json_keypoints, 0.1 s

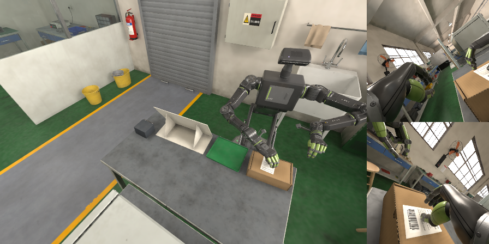R 627 18 903, 31 45 -84, 48 69 54, 27, tips 14 25 125, 21 67 126, 4 67 125, -12 68 121, -27 70 109. L 545 202 970, 76 -9 -64, -64 6 -77, 16, tips 15 -31 125, 23 -62 125, 6 -62 125, -10 -40 66, -21 -39 59. Base. Camera 1361 -246 1825, -67 -29 -69, -37 93 -3
{"right": {"points": [590.1, -35.4, 1003.4, 615.7, 2.0, 889.9, 638.4, 34.3, 915.4], "thumb": [14.0, 25.3, 125.0], "index": [20.7, 67.1, 125.5], "middle": [3.8, 67.4, 125.2], "ring": [-12.4, 68.0, 121.4], "little": [-27.1, 69.6, 109.4]}, "left": {"points": [453.2, 212.6, 1046.5, 533.4, 202.9, 956.0, 556.2, 200.9, 983.4], "thumb": [15.3, -31.2, 124.6], "index": [23.5, -62.3, 125.3], "middle": [6.0, -61.6, 124.9], "ring": [-9.8, -40.2, 66.2], "little": [-21.5, -39.3, 59.5]}, "base": [0.0, 0.0, 0.000]}

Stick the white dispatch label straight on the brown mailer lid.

{"right": {"points": [575.7, -34.5, 999.4, 598.8, 0.7, 883.8, 625.0, 37.7, 912.9], "thumb": [16.6, 18.6, 125.6], "index": [20.7, 67.3, 125.6], "middle": [3.8, 67.8, 125.7], "little": [-27.2, 69.5, 109.4]}, "left": {"points": [454.4, 212.3, 1046.2, 534.6, 202.7, 955.7, 557.3, 200.7, 983.0], "thumb": [15.1, -31.8, 124.5], "index": [24.2, -62.5, 125.3], "middle": [6.0, -61.6, 124.8], "ring": [-9.8, -40.6, 65.8], "little": [-21.5, -38.6, 59.6]}, "base": [0.0, 0.1, 0.000]}
